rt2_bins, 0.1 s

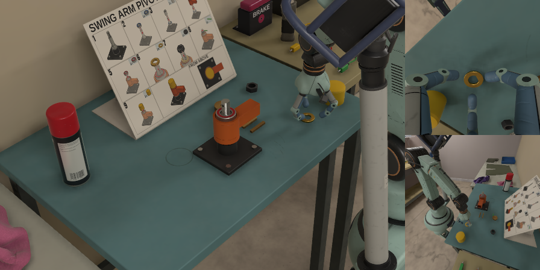R 298 -74 25, 3 -1 -100, 90 43 3, 51, tips 0 -35 139, 28 16 135, -28 16 135. Base. Camera -506 1112 1104, 56 -53 -63, -72 -70 -5

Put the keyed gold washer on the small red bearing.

0 128 128 128 128 130 128 161 128 128 128 128 128 128 128 128 128 128 128 128
